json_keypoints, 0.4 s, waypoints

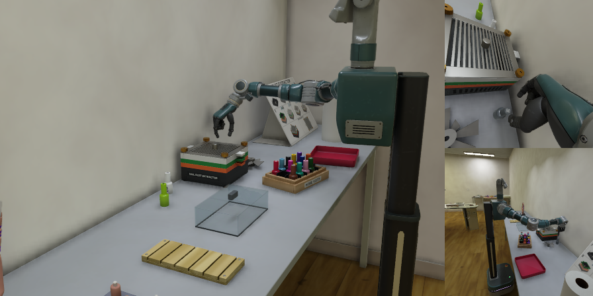R 640 -377 1024, -1 1 -100, 72 69 0, 26, tips 15 18 124, 15 76 125, 6 43 74, -10 40 66, -21 39 59. Base. Camera -6 1419 1488, 33 -91 -27, -94 -34 -2
{"arm": {"points": [641.6, -378.5, 1144.1, 623.4, -393.5, 1024.2, 656.8, -361.4, 1024.1], "thumb": [14.9, 18.1, 124.0], "index": [14.9, 75.6, 125.2], "middle": [6.4, 43.3, 74.0], "ring": [-9.8, 40.3, 66.4], "little": [-21.1, 39.4, 59.4]}, "base": [0.0, 0.0, 0.000]}

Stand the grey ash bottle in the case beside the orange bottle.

{"arm": {"points": [643.9, -382.9, 1119.6, 626.5, -399.0, 999.6, 660.2, -366.8, 999.5], "thumb": [15.0, 17.8, 124.0], "ring": [-9.8, 40.4, 66.0], "little": [-20.8, 39.5, 59.5]}}
